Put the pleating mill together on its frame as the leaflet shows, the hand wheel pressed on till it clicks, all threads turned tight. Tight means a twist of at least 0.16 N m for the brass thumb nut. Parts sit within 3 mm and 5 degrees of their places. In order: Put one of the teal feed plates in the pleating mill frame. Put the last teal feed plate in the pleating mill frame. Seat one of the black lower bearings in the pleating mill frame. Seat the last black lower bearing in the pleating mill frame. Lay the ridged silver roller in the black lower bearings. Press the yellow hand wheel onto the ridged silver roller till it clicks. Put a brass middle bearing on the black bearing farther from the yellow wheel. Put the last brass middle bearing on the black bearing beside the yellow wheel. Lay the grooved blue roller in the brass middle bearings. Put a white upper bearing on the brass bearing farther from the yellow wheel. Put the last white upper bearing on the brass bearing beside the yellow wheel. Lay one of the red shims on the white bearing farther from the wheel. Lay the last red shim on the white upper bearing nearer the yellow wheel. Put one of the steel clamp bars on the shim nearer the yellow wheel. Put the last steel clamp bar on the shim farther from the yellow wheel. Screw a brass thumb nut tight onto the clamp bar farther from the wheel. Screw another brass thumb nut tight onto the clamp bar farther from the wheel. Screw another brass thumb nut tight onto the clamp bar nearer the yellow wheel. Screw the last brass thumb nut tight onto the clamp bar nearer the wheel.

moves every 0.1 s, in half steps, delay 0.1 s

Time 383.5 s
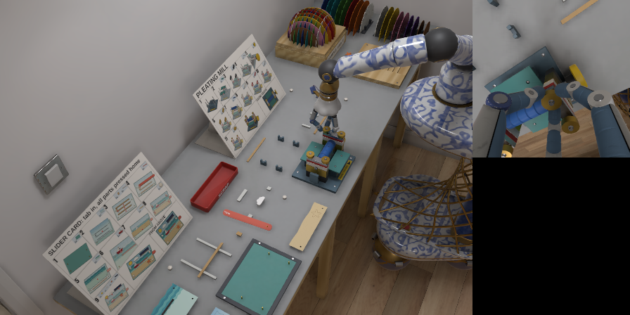C547 R556790548500600499600500495023t500482646i517504645m483515647e626694526

Rt500494500i504504500m496501499
Rt500494500i504506500m494499499
Ri503506501m495498500
Ri502504501m498498500
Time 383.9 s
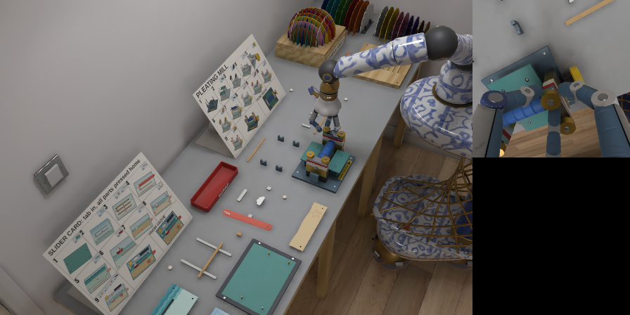C547 R556790548500600500600500504032t500476646i521508645m480516646e626693526

R500494500
R500474500m500499500
R500450500t500496500i503503500m497501500
R500428506t500490500i508506500m492504500
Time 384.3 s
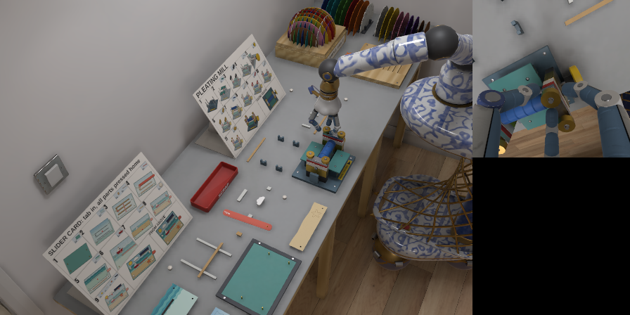C547 R556789548500600499600500504035t500475646i522512646m478514646e627692527

R501416512t500486500i512508500m488506500e521470511
R504416528t500487500i512507500m488506500
R503422544
R504444556
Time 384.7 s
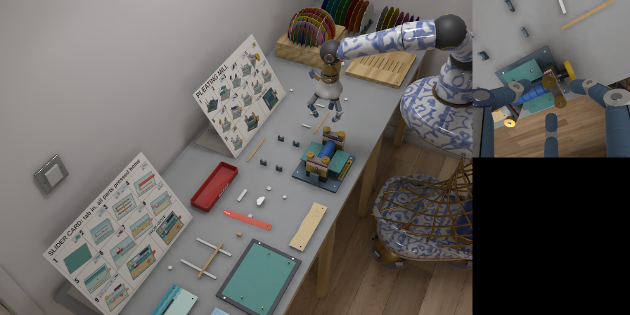C547 R556771551499600500600501504061t500461646i533519646m467519647e632686530

R504466558
R503484538
hold
hold
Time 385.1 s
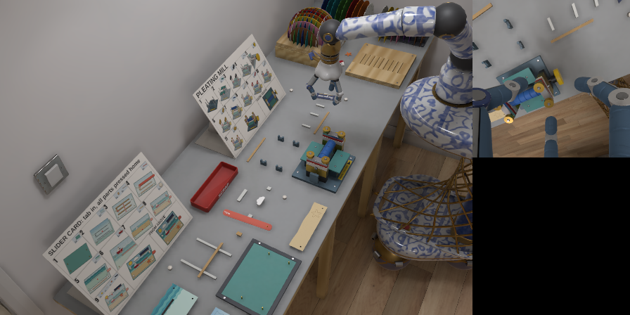C547 R557762562500600499600500504069t500457646i537521646m463521647e632681535

hold
hold
hold
hold
